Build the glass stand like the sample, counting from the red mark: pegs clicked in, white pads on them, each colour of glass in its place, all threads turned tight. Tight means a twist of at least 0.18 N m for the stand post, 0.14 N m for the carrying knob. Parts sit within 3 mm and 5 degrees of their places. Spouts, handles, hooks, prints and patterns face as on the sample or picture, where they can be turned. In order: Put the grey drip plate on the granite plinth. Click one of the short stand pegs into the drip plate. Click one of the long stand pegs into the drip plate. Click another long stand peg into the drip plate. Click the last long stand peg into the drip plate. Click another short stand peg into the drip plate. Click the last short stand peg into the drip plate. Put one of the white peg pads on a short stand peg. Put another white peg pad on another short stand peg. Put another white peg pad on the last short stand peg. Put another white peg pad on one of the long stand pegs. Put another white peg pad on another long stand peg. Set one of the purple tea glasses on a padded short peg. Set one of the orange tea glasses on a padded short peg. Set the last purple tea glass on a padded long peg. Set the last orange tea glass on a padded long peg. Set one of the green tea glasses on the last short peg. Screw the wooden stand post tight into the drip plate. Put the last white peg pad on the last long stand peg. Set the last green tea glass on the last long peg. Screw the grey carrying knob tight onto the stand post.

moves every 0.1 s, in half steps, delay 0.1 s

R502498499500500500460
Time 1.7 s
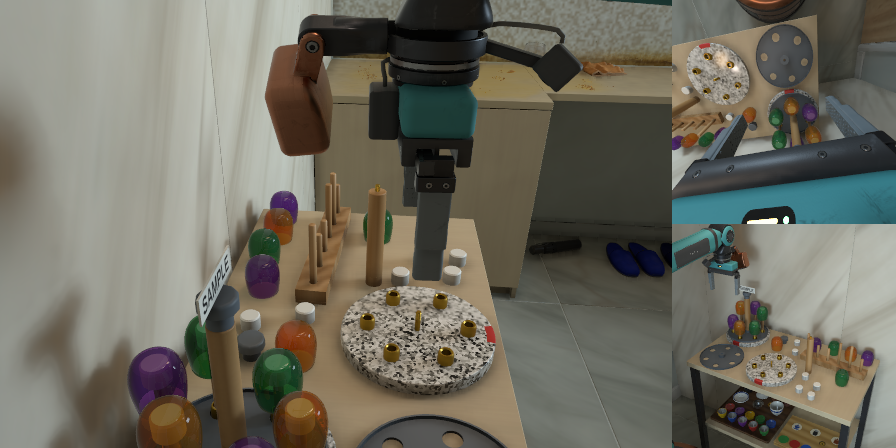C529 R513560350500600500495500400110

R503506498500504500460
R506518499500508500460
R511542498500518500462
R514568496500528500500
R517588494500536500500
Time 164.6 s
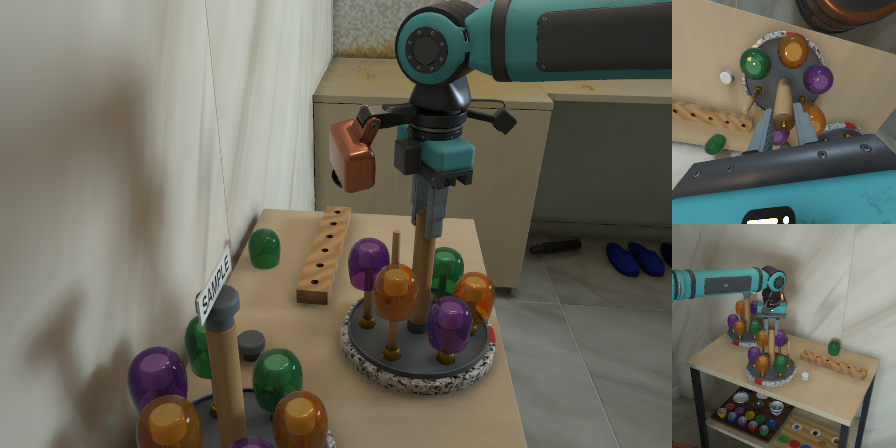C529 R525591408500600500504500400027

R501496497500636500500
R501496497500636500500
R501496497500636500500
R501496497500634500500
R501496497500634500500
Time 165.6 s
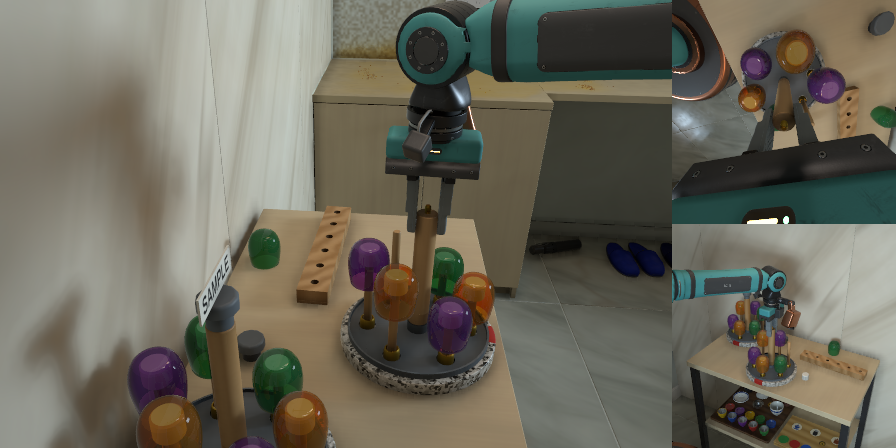C529 R525591408500600500407500537027

R501496497500634500500
R501496497500636500500
R501496497500636500500
R501496497500632500500
R501496497500612500500
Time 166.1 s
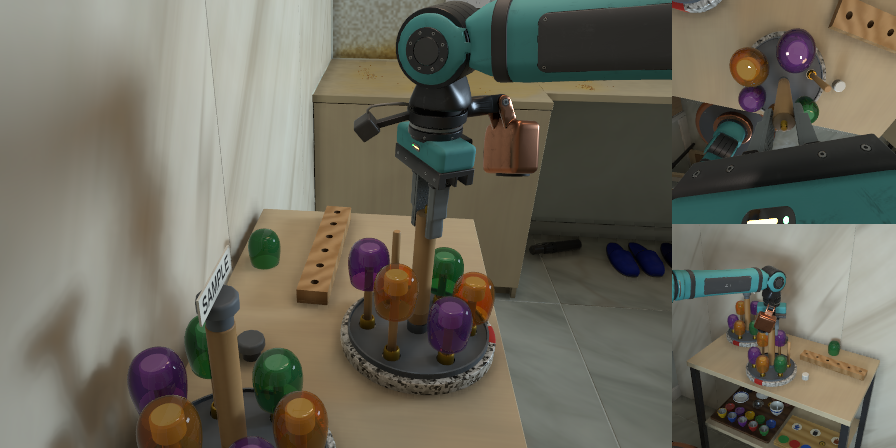C529 R525591408500600500495500600027

R501496497500586500500
R501494497500550500500
hold
hold
R501494497500502500500
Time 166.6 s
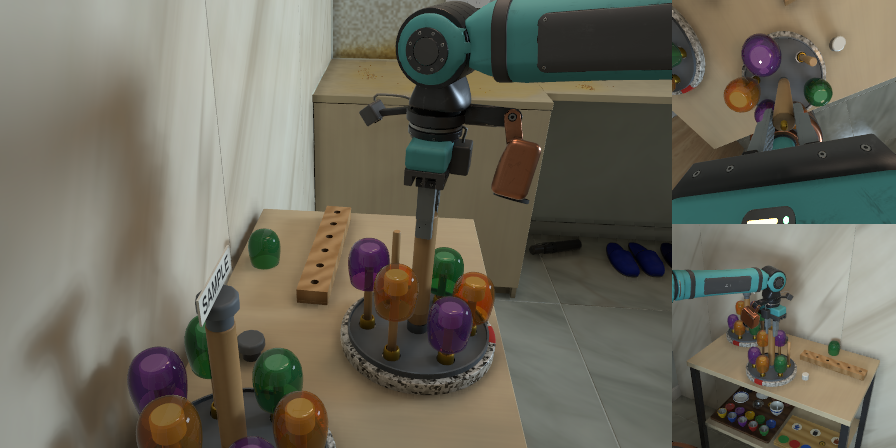C529 R525591408500600500533500594027

hold
R501494497500502500511
hold
R501494497500496500500
R501494497500480500500
R501494497500456500500
R501496497500426500500
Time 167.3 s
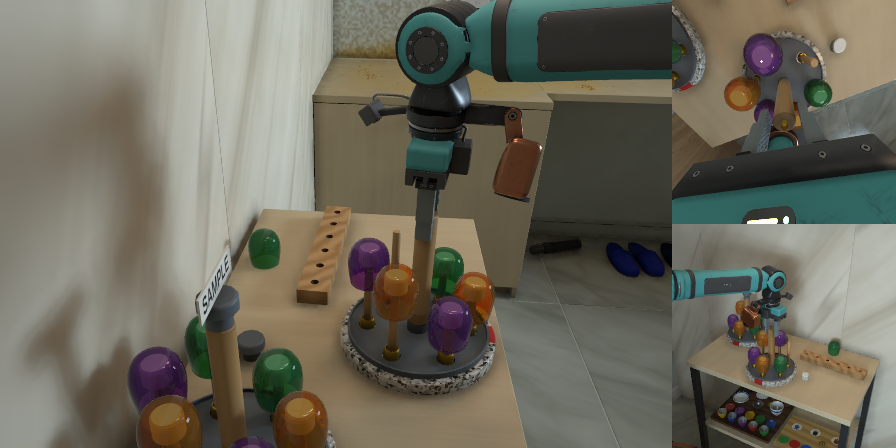C529 R525590408500600500522500598038

R502498499500400500500
R502498499500386500500
R502498499500380500500
R503498498500380500500
R503498498500380500500
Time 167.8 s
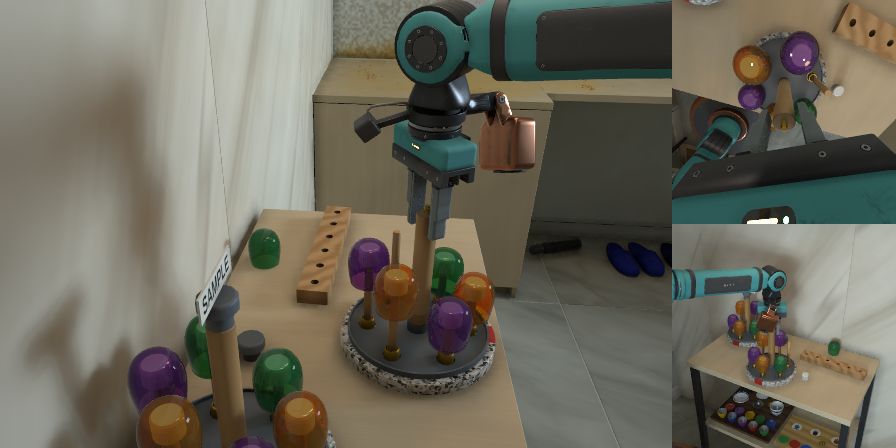C529 R525591408500600500441500581038

R503498498501380502500
R502498499501380502500
R502498499501380502500
R502496499500380500500
R501496497500380500500
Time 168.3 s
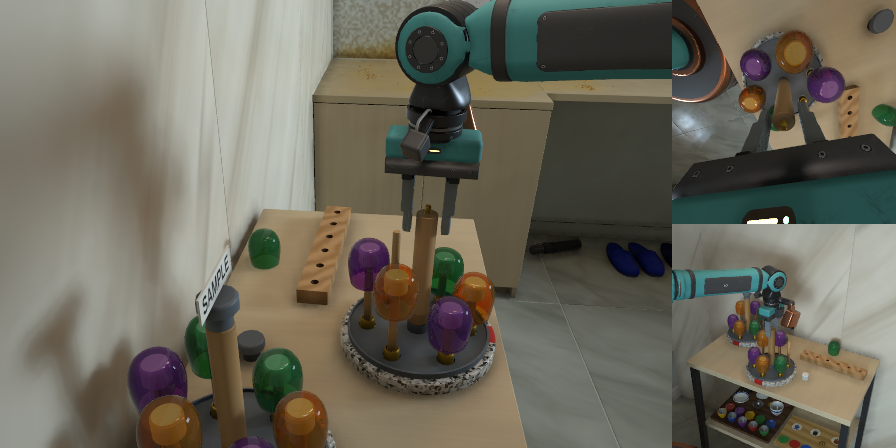C529 R525591408500600500400500491038

R501498497500380500500
R502498499501380502500
R503498498501380502500
R503496498501380502500
R503498498500384500500
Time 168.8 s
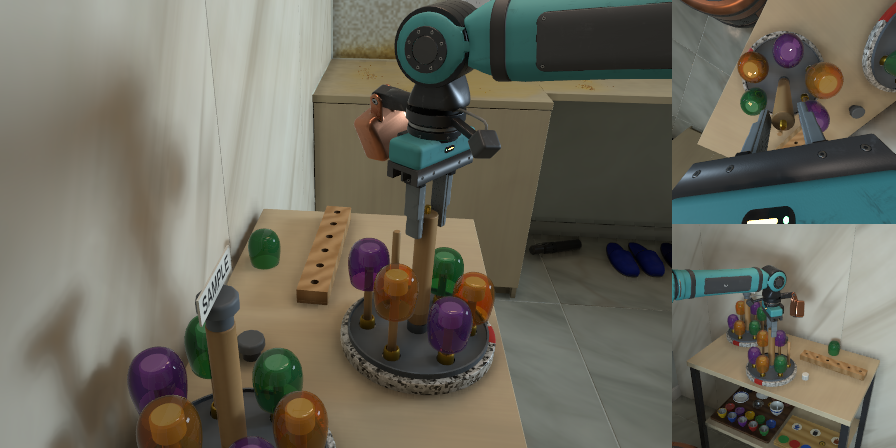C529 R525591408500600500449500414038

R502498499500402500500
R502498499500424500500
R502496499500456500500
R502496499500480500484
hold
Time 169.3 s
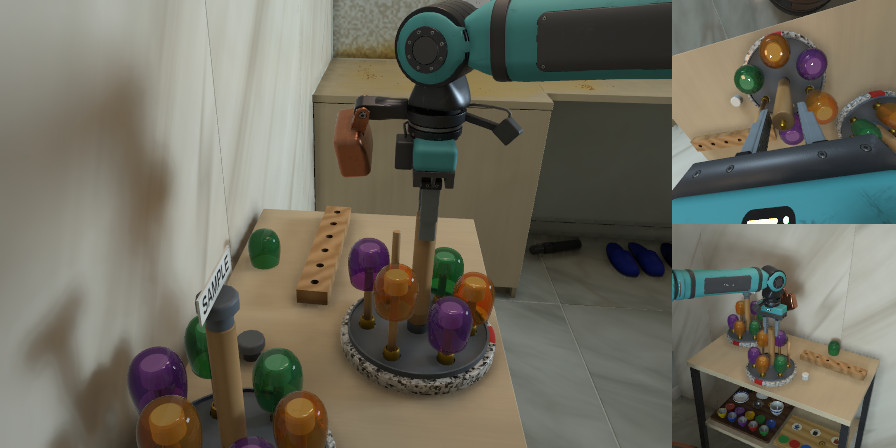C529 R525590408500600500491500400027

R502498499500504500500
R501498497500522500500
R501498497500544500500
R501498497500574500494
R501498497500600500500
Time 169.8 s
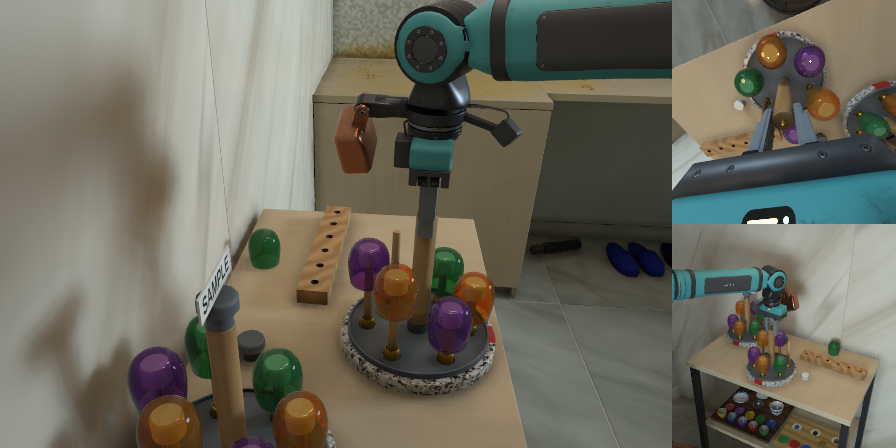C529 R525590408500600500468500405027

R501498497501614502500
R501498497501620502500
R501498497501620502500
R501498497501620502500
R501498497501620502500
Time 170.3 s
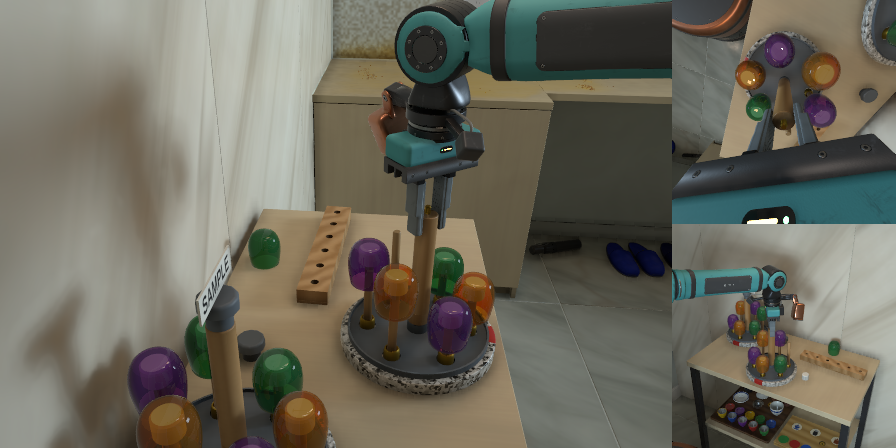C529 R525591408500600500406500467027

R501498497500620500500
R501498497500620500500
R501498497500620500500
R501498497500620500500
R501498497500622500500
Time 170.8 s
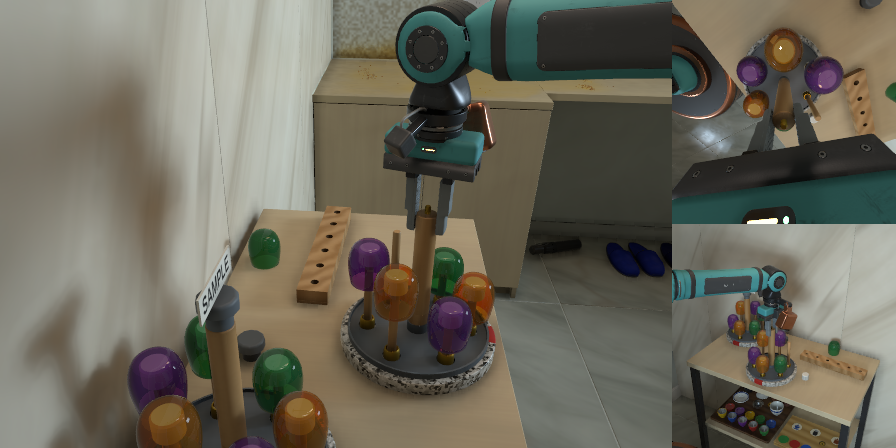C529 R525591408500600500417500555028

R501498497500624500504
R502498499500620500500
R502498499500604500500
R503498498500584500500
R503498498500560500500
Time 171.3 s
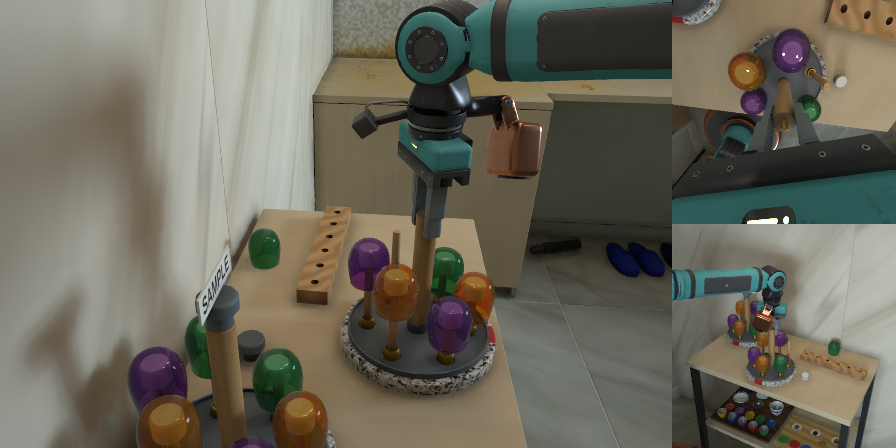C529 R525591408500600500486500599028

R502498496500542500500
R502498496500528500500
R501498497500518500500
R502496496500510500500
hold
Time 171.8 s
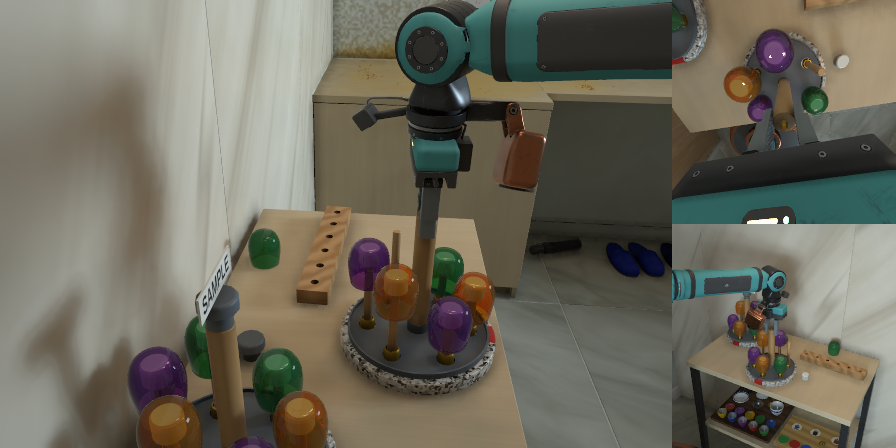C529 R525591408500600500507500600027

hold
R503496498500502500504
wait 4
R502496496500500500511
R502496496500496500500
R502496496500480500500
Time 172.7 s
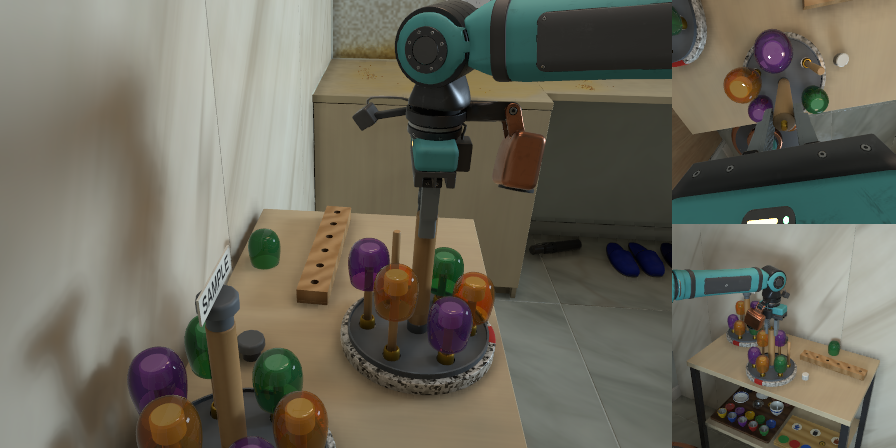C529 R525591408500600500507500600038

R502498499500460500500
R502498499500430500500
R502498499500408500500
R502498499500394500500
R502498499500390500500
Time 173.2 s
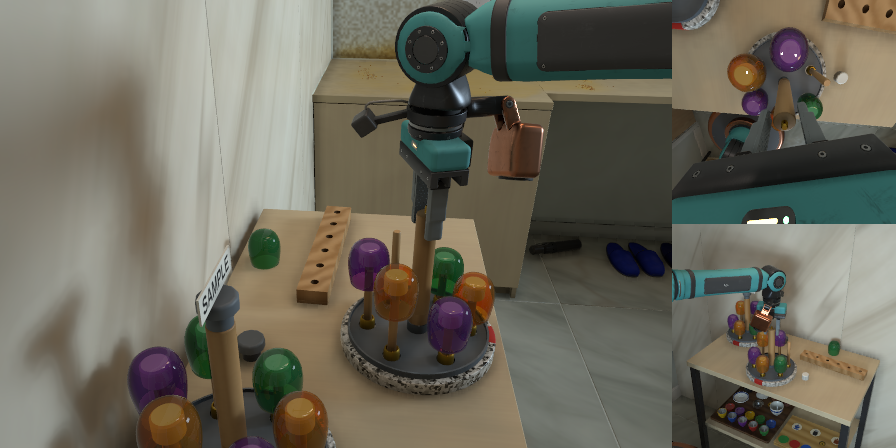C529 R525591408500600500462500593038

R502498499500388500500
R502498499500388500500
R502498499501388502500
R502498496501392502500
R502496496501408502500
